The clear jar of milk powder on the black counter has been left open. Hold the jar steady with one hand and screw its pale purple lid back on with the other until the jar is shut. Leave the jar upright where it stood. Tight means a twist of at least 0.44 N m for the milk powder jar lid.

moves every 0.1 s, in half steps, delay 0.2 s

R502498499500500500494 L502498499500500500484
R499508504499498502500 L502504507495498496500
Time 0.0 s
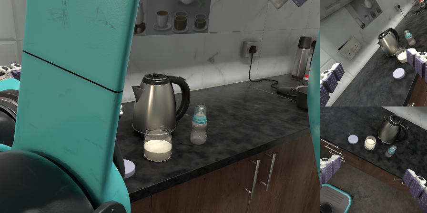C521 R562503399449573546564497577116e613458265 L471536354515507599590540483116e502452272

R497524512499496504500 L505512518484498489500
R489556530496492507500 L507530543470494479500
R480590548495488511500 L512550570454490471500
R473622565496484513500 L514570591443486467500
R466644576496480515500 L516582606435482472500
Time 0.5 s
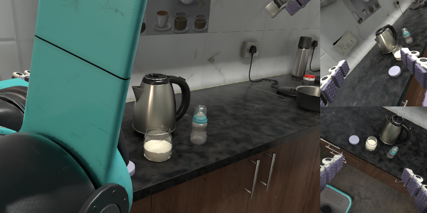C521 R560508402447573543562499578110e612456268 L471539357514515598593532481100e505451273

R463654579498476514500 L518590613433482479500
R459658580500474515500 L518592615435482488500
R457660581503472513500 L515594616436482492500
R453662580503472511500 L516596614437482497500
R447660579506470510500 L514600612437480497500
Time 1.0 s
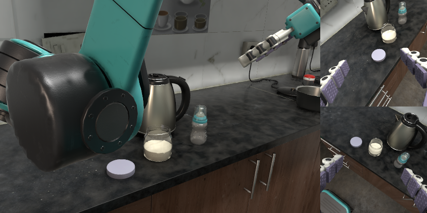C521 R553537418433567533550506587110e607446301 L474557379510553584598507483100e512450278

R441660577506470510500 L515602610440480498500
R436656573508472508500 L512602605449480498500
R429652569509478507500 L511602601459484499500
R427638561510484503500 L510598590473490501500
R424620549509488498500 L508592575485496502500
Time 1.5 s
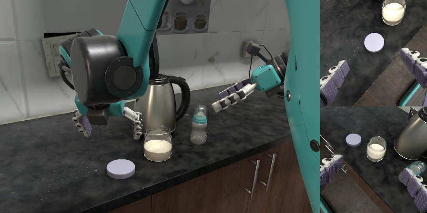C521 R541569434423560522531506595110e600457351 L476577402504582558600499495100e510458297

R432590537507492498500 L505576555495502503500
R444562522505494497500 L504556538
R463536513 L502534521499502502500
R480516505502498499500 L502516509
hold
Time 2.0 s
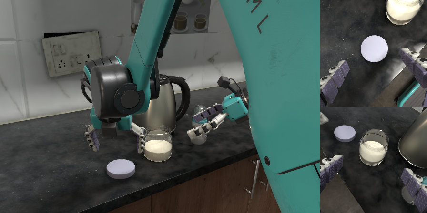C521 R527590443421558519524501597110e591476374 L477594415502587550600500497100e506471315

hold
hold
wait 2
R499494496 L499496498
R499492496 L499494498
hold
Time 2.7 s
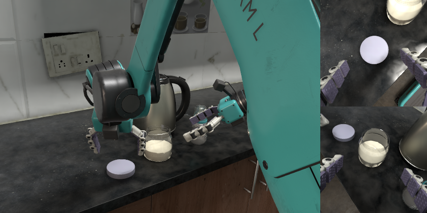C521 R526592443421559519524500597110e589479375 L477596416502587550600500497100e506473317

hold
hold
R497500497 L499498498
R481514501503500505500 L500510506
R463532506504500514500 L500526515
R438550514509500521500 L501546525
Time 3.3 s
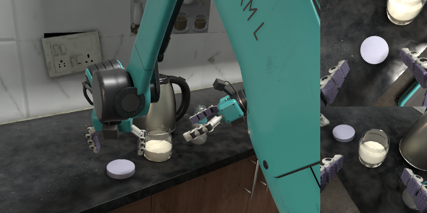C521 R526592443421559519524500597110e589478375 L477595416502587550600500497100e506473317

R420560519511498528500 L502560532
R410560518510498532500 L502564532
R412552517509500534500 L503562528
R428540513506500531500 L503550519
R445526510505502526500 L501536511
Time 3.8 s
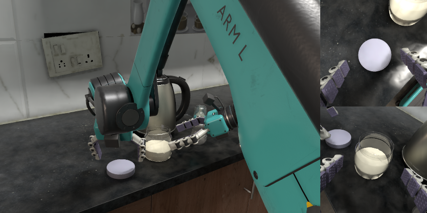C521 R512602446413544521523499597110e581498385 L477606422502587550600500497100e504482325

L501520504
R485504500
hold
R497498497499500502462 L501498498500500500460
hold
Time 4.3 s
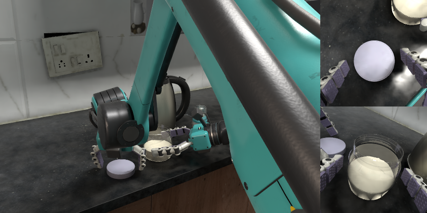C521 R503607448408531523524500597110e578508388 L478612424502587550600500497100e503487328

hold
hold
R501496498 L499496498
hold
hold
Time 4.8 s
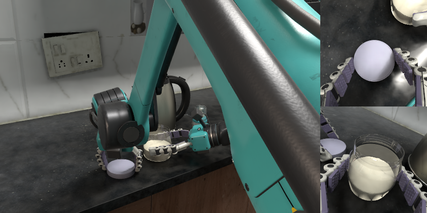C521 R503607448408531523524500597088e578508388 L478612424502587549600500497077e503487328

hold
hold
L501474498502504501500
L502448499502508501500
L507410504500514500500
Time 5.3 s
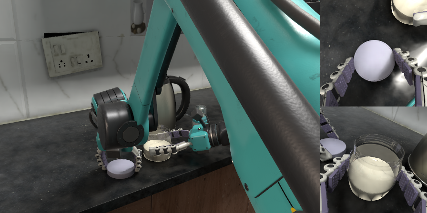C521 R503607448408531523524500597088e578508388 L478612424502587549600500497077e503487328

L515384513500520500500
L537378531500522500500
L560388552502524499500
L584416571502524499500
L597444583502526499500
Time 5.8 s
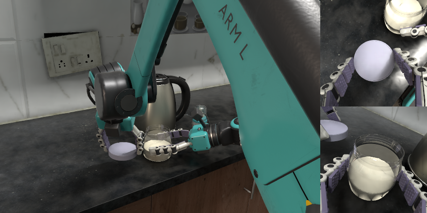C521 R503607448408531523524500597088e578508388 L481594427507587549599500486077e507476321

L599470584502524501500
L589488577502520501500
L571500559502516499500
L549504541502510499500
L527504522502506499500
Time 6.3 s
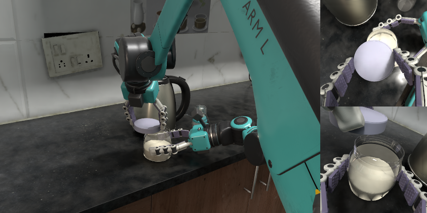C521 R503607448408531523524500597088e578508388 L498586443514587547596500470077e513480326

hold
hold
hold
hold
hold
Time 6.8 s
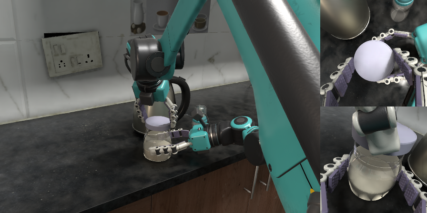C521 R503607448408531523524500597088e578508388 L503587447517587547594500467077e514482328

L501500498
L499504498
L499508498
L499510498
L499512498
L501512498
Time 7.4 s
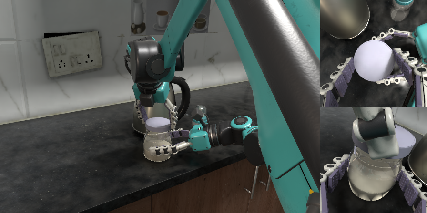C521 R503607448408531523524500597088e578508388 L503588447517587547594500467077e514483329

L501512498
L501512498
L499510498500508500500
L499506498500524500500
L499500498500538500500
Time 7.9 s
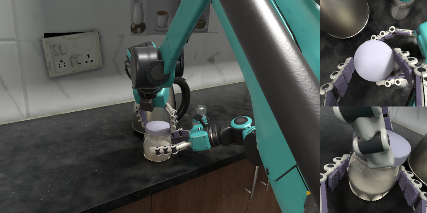C521 R503607448408531523524500597088e578508388 L503591448517587547594500467077e514484330

R499496498500498500500 L499500498500548500500
L498500499500552500500
L498500499500554500500
L498500499500554500500
L499500498500554500500
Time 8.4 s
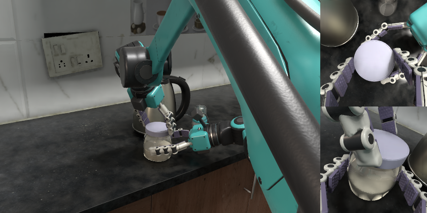C521 R503607448408531523524500597088e578508388 L503592448530587540580500440077e510490332

L499500498502548501500
hold
hold
L501500498500506500500
hold
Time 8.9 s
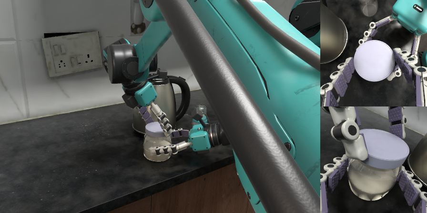C521 R503607448408531523524500597088e578508388 L503592448540587531561500421077e507496335

L501498498500502500500
hold
L499496498500500500500
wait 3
L499496498500500500519
hold
hold
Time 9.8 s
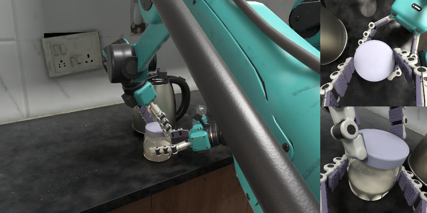C521 R503607448408531522524500597088e578508388 L502592448540587530560500420077e507497335

L501496496
hold
hold
L501496498498496501500
L501498498484482506500
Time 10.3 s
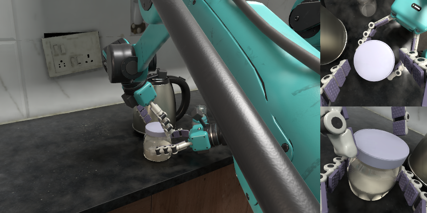C521 R503607448407531522523500597088e578508388 L503592448540587530560500420096e507497335

L501498498470464510500
L502498499455442519500
L502498499449426525500
L504498499448414531500
L502500499453412535500
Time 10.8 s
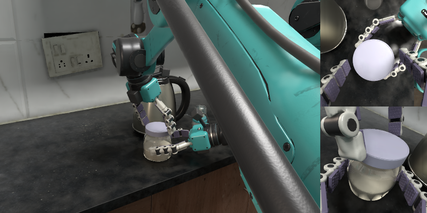C521 R503607448408531522523500597088e578508388 L503592448530593522575491435096e510498337

L501500498461420535500
L501500498473436530464
L499498496484458520500
L499498496
hold
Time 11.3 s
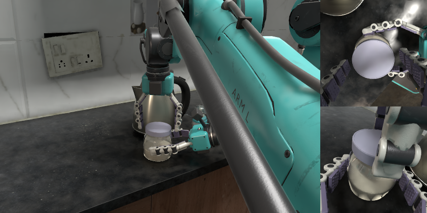C521 R503607448408531522523500597088e578508388 L503593448503600502599497485096e518508342

hold
hold
hold
hold
L501498498500528500500
L501498498500558500500
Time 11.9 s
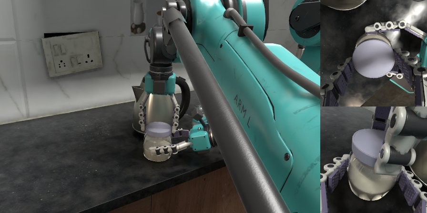C521 R503607448407531522523500597088e578508388 L503593448500600500600500491077e519510343

L501500498500596500500
L501500496500620500500
L499500496500634500500
L499500498500642500500
L499500498500644500500
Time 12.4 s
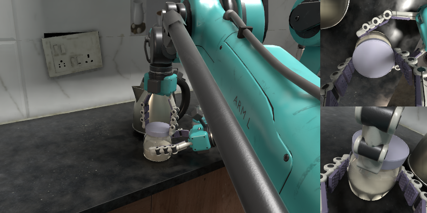C521 R503607448408531522524500597088e578508388 L503593448500600500583500444077e519511343

L499500498500646500500
L501500498502646501500
L501500498502646501500
L501500498502646501500
L501500498502644501500
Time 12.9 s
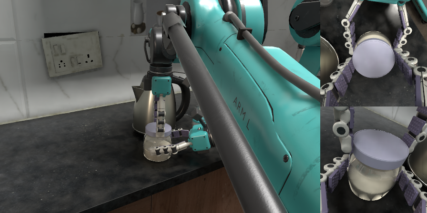C521 R503607448408531523524500597088e578508388 L503593448500600499500499400077e519511344

L501500498501644498500
L501500498501646498500
L501500498501646498500
L501500498502646499500
L501500498502646499500
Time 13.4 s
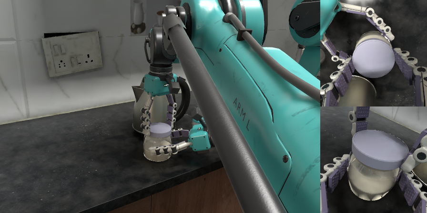C521 R503607448408531522524500597088e578508388 L503593448500600499412499453077e519512344

L501500498501646498500
L501500498501646498500
L501500498501646498500
L501500496501646498500
L501500496501646498500
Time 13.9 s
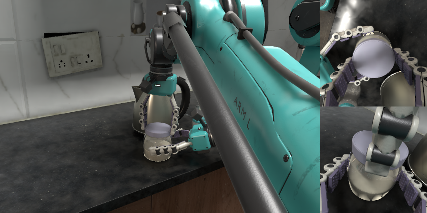C521 R503607448408531522524500597088e578508388 L503593448499600500408500539077e519511344

L501500496501646498500
L501500496501644498500
L501500498498644499500
L501500498498644499500
L501500496498636499500
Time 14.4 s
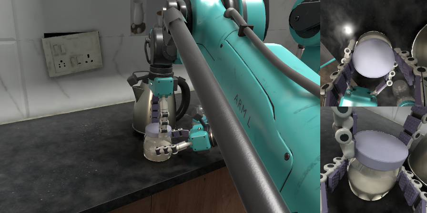C521 R503607448408531522524500597088e578508388 L503593448499600500482500598077e519510343

L501500496500624500500
L501500496500606500500
L499500496500590500500
L499500496498572499500
L499500496498560499500
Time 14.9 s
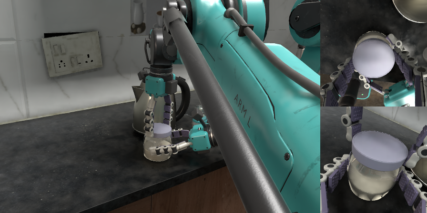C521 R503607448408531522524500597088e578508388 L503594448500600500562500578077e519510343

L501500496498550499500
L501500496500542500500
hold
L501500496500518500500
hold
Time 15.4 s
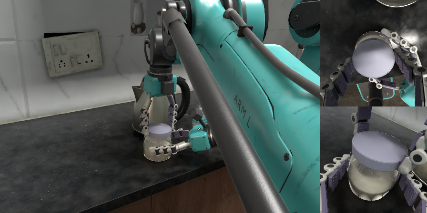C521 R503607448408531524526500597088e577508388 L503594448500600501586500551077e519510343

hold
hold
L499496496500500500500
hold
hold
hold
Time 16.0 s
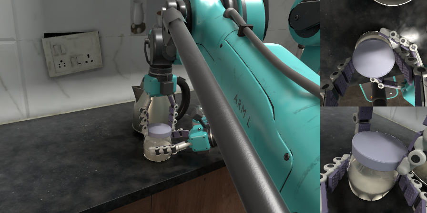C521 R503607448408531524526500597088e577508388 L503594448500600501587500550077e519510343

R499496498500498500522 L499496498500502500518
hold
hold
R501496498
hold
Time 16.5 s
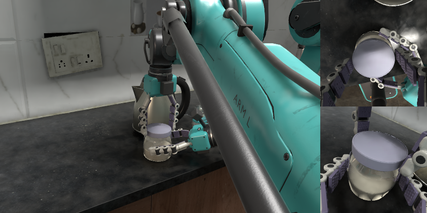C521 R503607448408531523524500597089e578508388 L503594448500600500586500550093e519510343

hold
R501496496 L501496496
R519488493500500492500 L499484496502504501500
R541474487497498481500 L497466495502506501500
R570456478495498467500 L485440487512504503500
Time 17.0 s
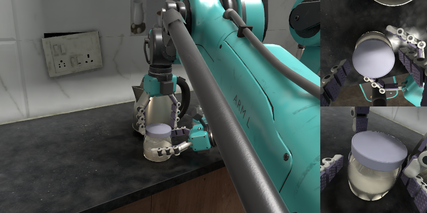C521 R503607448408531522524500597110e578508388 L503594448500600500587500550095e519511343

R591440471491500458500 L471420477521498506500
R604428469488500453500 L451414461533494509500
R604420469487500451500 L434418446540490511500
R593424472486502453500 L420434436544486512500
R575436477489502459500 L411448432545484510500
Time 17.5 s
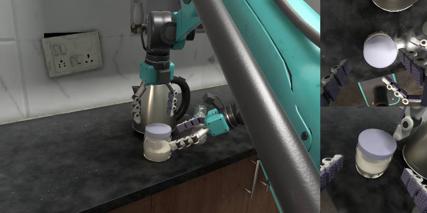C521 R520596444419556519523499597110e586484379 L497580444496599515587496550095e518488333

R548456484491502473500 L409462431545482509500
R527474493 L411472432546482507500
L427480442540484505500
L445486453532486505500
L465490469520490503500
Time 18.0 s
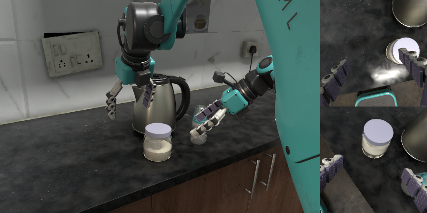C521 R530588441431570516524501597110e590471369 L481573432487590541582486556095e516470318

hold
L492496492504498501500
hold
hold
hold
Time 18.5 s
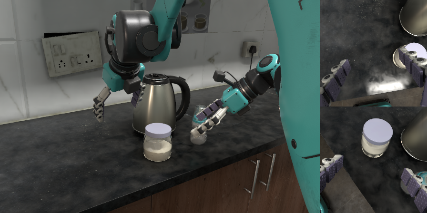C521 R531588442431571516524501597110e591471368 L476572428483585550579481559095e514465311

hold
hold
hold
L501498496
hold
